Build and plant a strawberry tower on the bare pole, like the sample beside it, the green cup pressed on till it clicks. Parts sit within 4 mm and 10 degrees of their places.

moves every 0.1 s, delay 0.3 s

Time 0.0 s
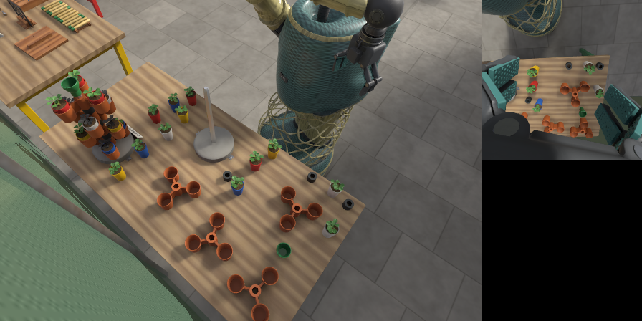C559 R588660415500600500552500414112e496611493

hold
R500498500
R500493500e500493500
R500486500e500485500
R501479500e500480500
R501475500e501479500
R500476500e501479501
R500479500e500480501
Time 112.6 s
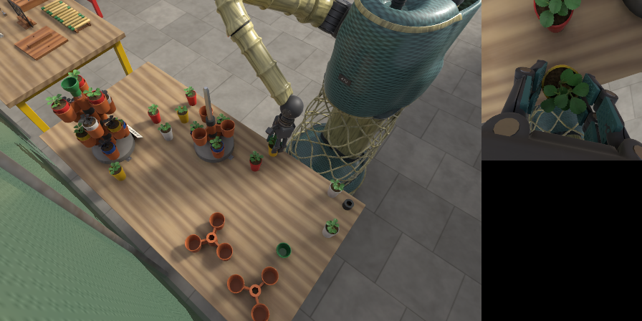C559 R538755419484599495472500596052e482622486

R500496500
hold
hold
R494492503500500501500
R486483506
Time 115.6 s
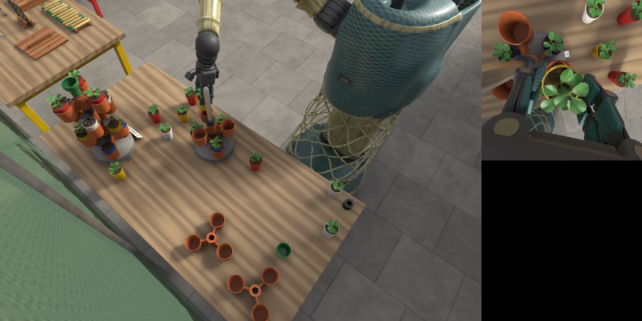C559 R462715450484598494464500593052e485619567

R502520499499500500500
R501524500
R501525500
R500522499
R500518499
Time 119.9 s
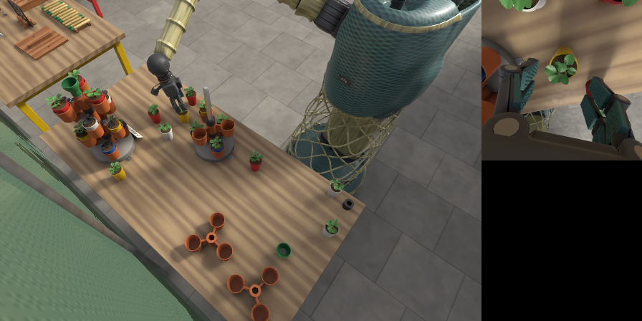C559 R429748470517598505472500596074e475640561

R500521500
R501520500499500500500
R501518500
R501515500
R500511499
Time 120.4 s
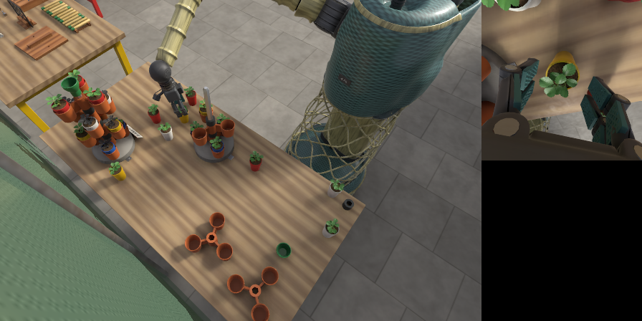C559 R429757470517598505472500596074e473643559

R500506499
hold
R501499500
R501499500500500500478
hold
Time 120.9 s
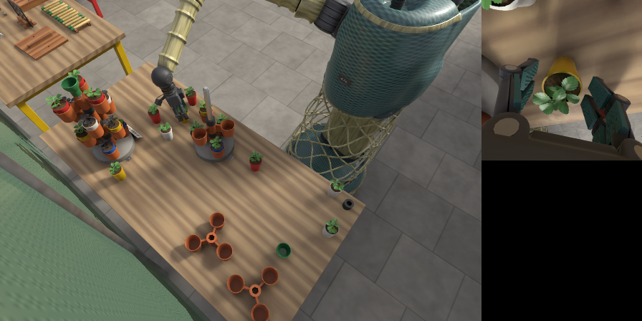C559 R429764470517598504472500596074e472646557

hold
hold
hold
hold
R501498500
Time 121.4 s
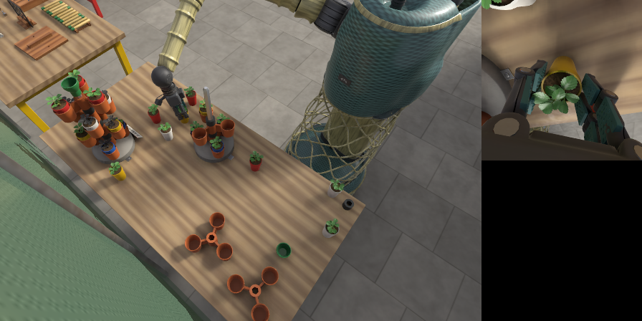C559 R429764470517598504472501596052e472646557

R501491500
R500482500
R500475499
R501472499
R501474499
R501479500
R500488500
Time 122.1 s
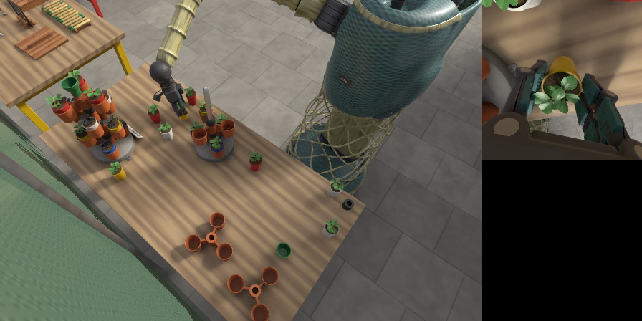C559 R429756470517598504472501596052e473643559

R500495500
hold
hold
R503493492501499500500
R506485483
R508477474e498492486
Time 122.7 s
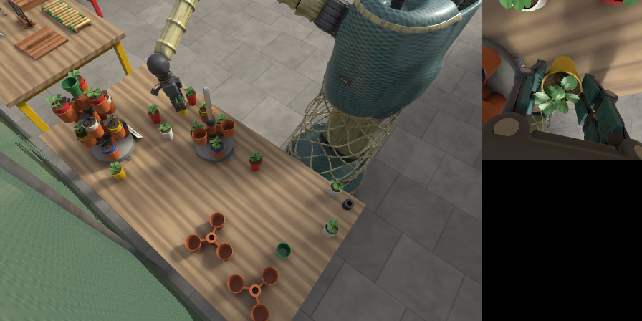C559 R429748471517598504472501596052e475640562

R510473469500499500500
R511470466500498499500
R512468465
R513467465500498500500
R513467466
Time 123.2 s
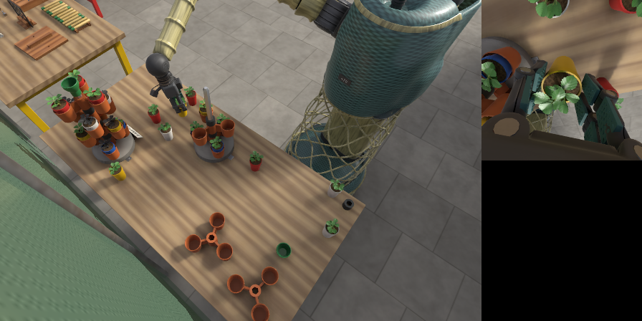C559 R432740460517598505471500596052e474636555

R515467467500498500500
R517469467500498501500
R519475464500498501500
R521482462500498500500
R525491463
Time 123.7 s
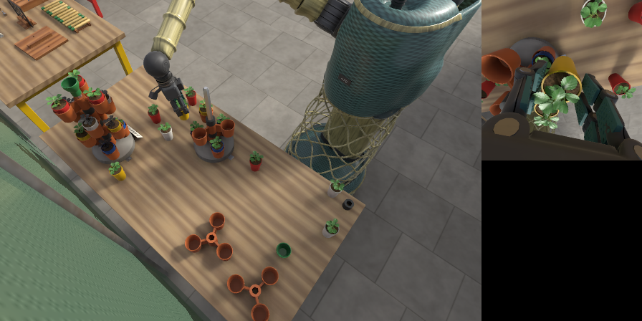C559 R439722442517598506468500595053e475627543

R528498468500498499500
R524502478
R518502485499499500500
R510501493
hold
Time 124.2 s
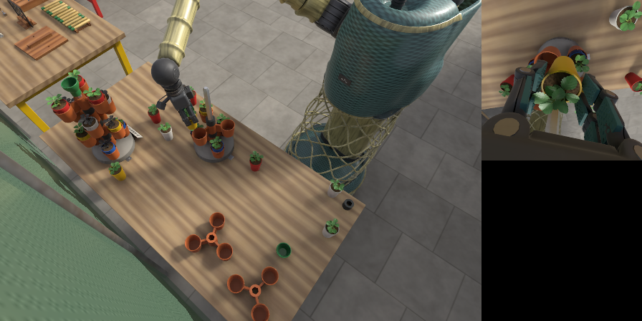C559 R451714422516598507464499593052e476620528

R500500500
hold
hold
R501499500
hold
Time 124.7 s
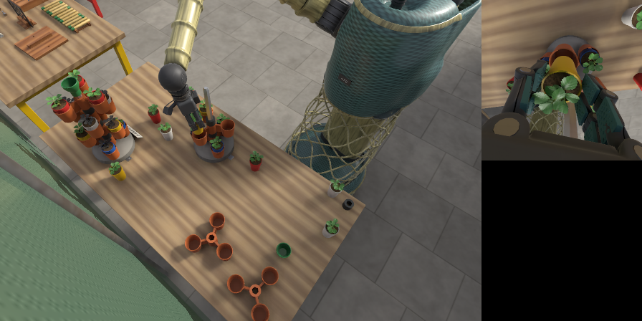C559 R456715418516598507463500593053e477620525

R502499500
hold
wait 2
R500507501
R500515501
R500521501
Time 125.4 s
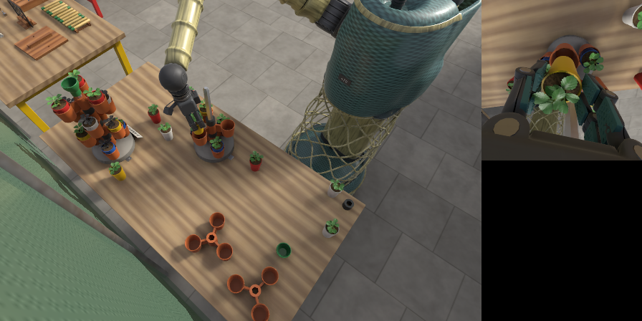C559 R457715418516598507463500593053e477620525

R500524500
R501524500
R501523499
R501519500
R500514500
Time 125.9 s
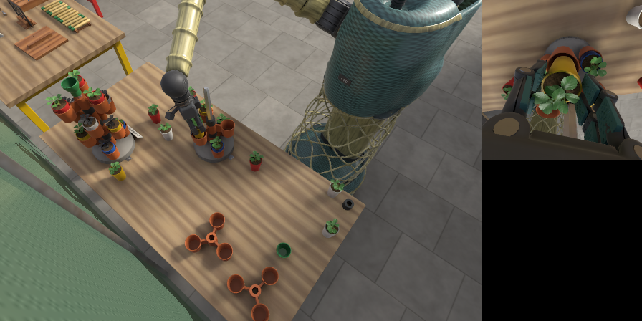C559 R456723419517598507463500593053e475623524

R500507500
R501501500500501500510
hold
hold
hold
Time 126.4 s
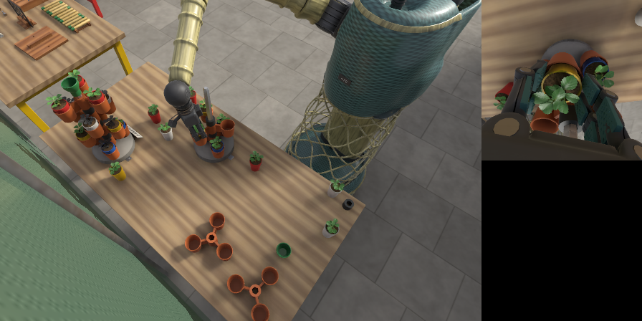C559 R456733419517598507463500593053e474627522

hold
hold
R500488500
R499476500
R497469502500500501500
R492468505500500502500
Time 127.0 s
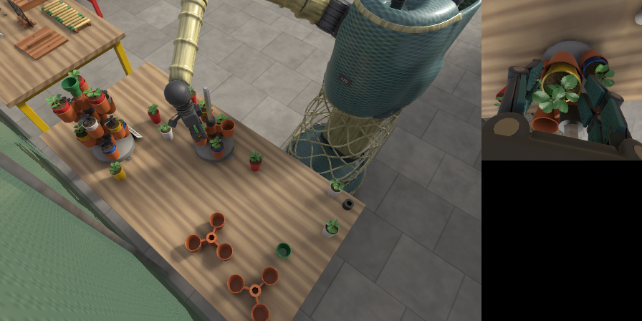C559 R457733419517598506464500593063e474627522

R479471511499500503500
R466478518498501504511
R458488522498501505500
R455498522498501506500
R456508521498500506500
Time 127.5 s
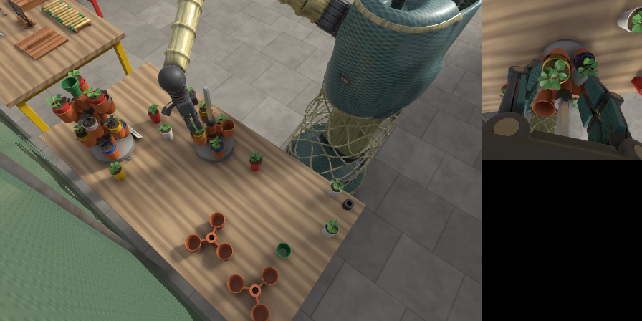C559 R452717421514599506464500593063e476621527

R457516521498500506500
R458521522498500507500
R459523523498500507500
R460522522498501506500
R461519521498501506500
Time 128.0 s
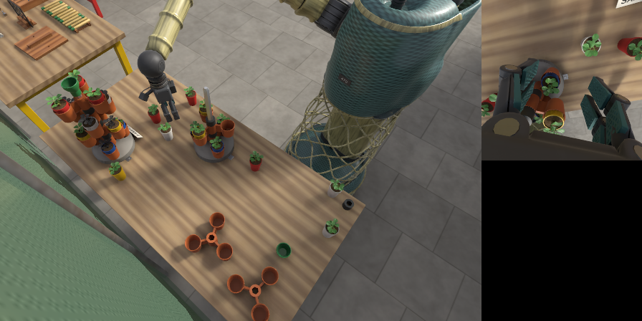C559 R428718433504600501465500594074e475625537

R467517517499500505500
R476512513499500504500
R488507507
R497502501500501502500
hold
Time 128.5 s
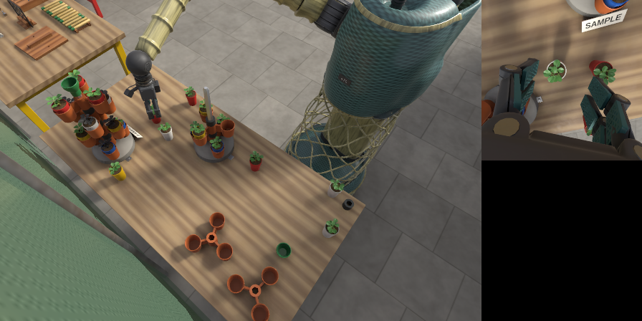C559 R406729445494600498466500594074e473632541

R501498499
B500500501
B500500511
B500500528
R501500496 B500500544
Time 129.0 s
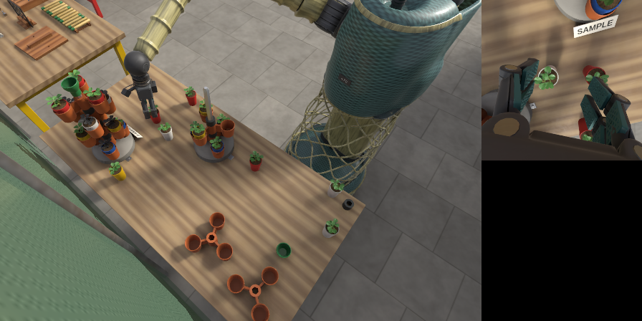C559 R402731447491600497467500594074e473633542

R502500495501499500500 B500500552
B500500552
B500500543
B500500528
hold
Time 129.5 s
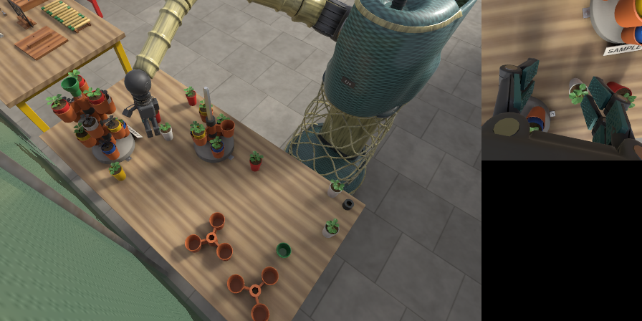C559 R410731418492600496455500589074e468634521

R499499503
hold
R501499500
hold
hold
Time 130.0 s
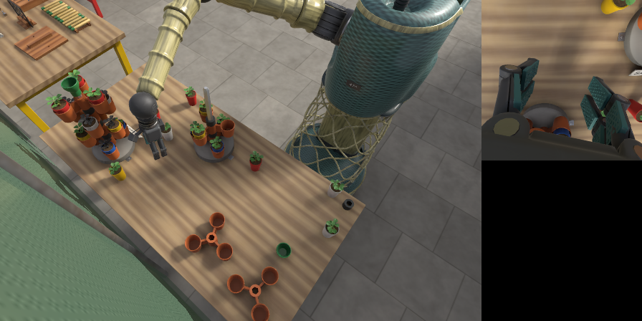C559 R417731398492600496447499585074e466633505

hold
hold
hold
R491503498
R479507497499500501500
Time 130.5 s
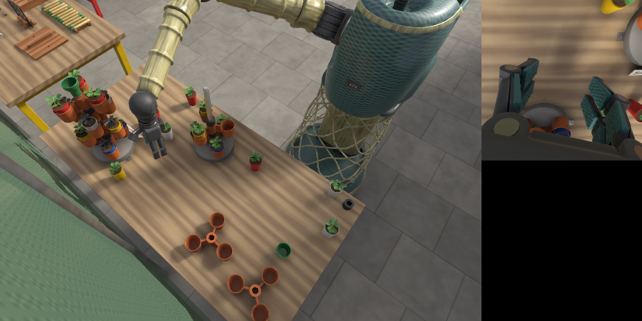C559 R417731398492600496447500585074e466633505

R467512495
R459515495499501502500
R455516494498501502500
R455515493498500503500
R454515493499500503500
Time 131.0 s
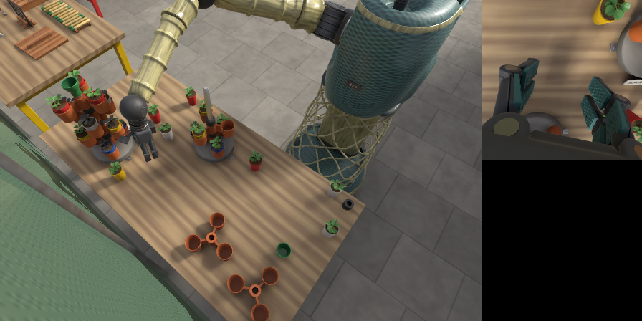C559 R406735396492600495447500585074e465637501

R453516494499501503500
R455516494499501503500
R458514494499500503500
R467511495499500503500
R477508496
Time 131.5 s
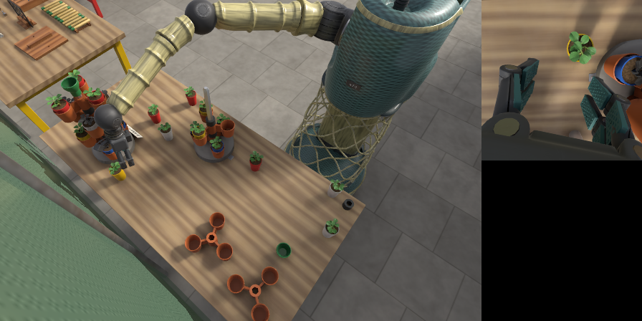C559 R380744392488599493448500586074e464652486

R488503498499500502500
hold
hold
hold
hold
